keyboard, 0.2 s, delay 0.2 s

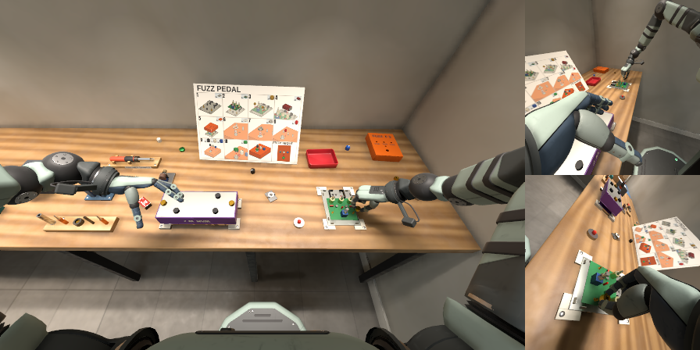R 320 587 325, 0 100 0, -87 0 50, 4, tips 13 29 104, 13 52 105, 6 38 53, -8 36 47. L -239 419 224, 51 66 -56, -74 1 -67, 81, tips 13 10 103, 18 -89 104, 3 -89 105, -11 -90 102. Base. Head 0 52. Camera 644, 0 78 62, 100 0 0

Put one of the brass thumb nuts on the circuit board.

R> a1 f5 x4
